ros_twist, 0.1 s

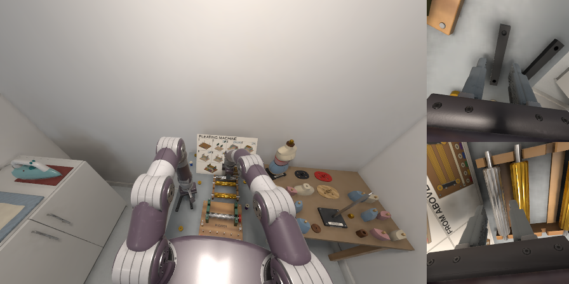R 582 -39 80, 7 0 -100, -100 -1 -7, 36. L 415 195 53, 0 0 -100, -34 94 0, 36. Base. Camera 26 9 920, 72 7 -69, 10 -100 0

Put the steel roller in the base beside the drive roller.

right_twist: {linear: {x: 0.009, y: 0.008, z: -0.094}, angular: {x: 0.00, y: 0.00, z: 0.00}}
right_gripper: {position: 0.036}
left_twist: {linear: {x: 0.000, y: 0.000, z: 0.000}, angular: {x: 0.00, y: 0.00, z: 0.00}}
left_gripper: {position: 0.036}
cmd_vel: {linear: {x: 0.000, y: 0.000}, angular: {z: 0.00}}
